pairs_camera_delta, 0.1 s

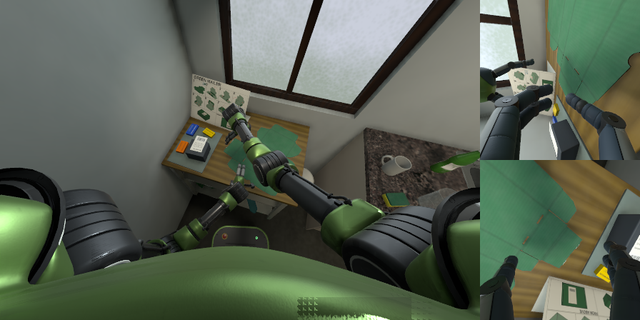R -7 -112 953, -18 47 87, -98 2 -21, 126, tips 0 -75 146, 12 74 147, -12 74 147. L 5 53 914, 11 -63 77, -15 75 64, 19, tips 0 17 143, 12 -19 145, -12 -19 145. Base. Camera 944, 0 -47 -88

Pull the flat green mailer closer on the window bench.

R: position x=-13 y=+10 z=-5 rotation rx=+0.0 ry=-2.7 rz=-10.5 | L: position x=+8 y=+46 z=-53 rotation rx=+6.5 ry=+8.1 rz=+2.5 grip=-1 thumb thumb_x=+0 thumb_y=-4 thumb_z=+0 index index_x=+0 index_y=+3 index_z=+0 middle middle_x=+0 middle_y=+3 middle_z=+0
